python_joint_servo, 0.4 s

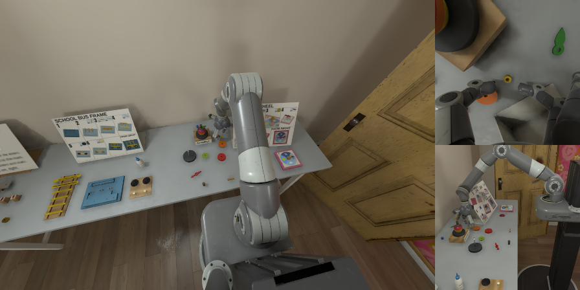R joints 3 53 2 86 -15 48 35, 679 -13 883, 0 0 -100, 69 -73 0, 40, tips 0 -33 158, 30 125 157, 0 30 160, -30 122 159. Torso joints 847. Base. Camera 12 143 1707, 57 -11 -81, -19 -98 0
arm.servo_j([0.049, 0.931, 0.041, 1.501, -0.267, 0.831, 0.612])
arm.gripper.move(0.040)
arm.move_thumb(0.000, -0.033, 0.158)
arm.move_index(0.030, 0.125, 0.157)
arm.move_middle(0.000, 0.030, 0.160)
arm.move_ring(-0.030, 0.122, 0.159)
torso.move(0.847)
base.move(0.000, 0.000, 0.000)

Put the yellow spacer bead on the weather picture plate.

arm.servo_j([0.052, 0.934, 0.041, 1.506, -0.263, 0.816, 0.615])
arm.gripper.move(0.041)
arm.move_thumb(0.000, -0.033, 0.159)
arm.move_index(0.030, 0.124, 0.157)
arm.move_ring(-0.030, 0.125, 0.156)
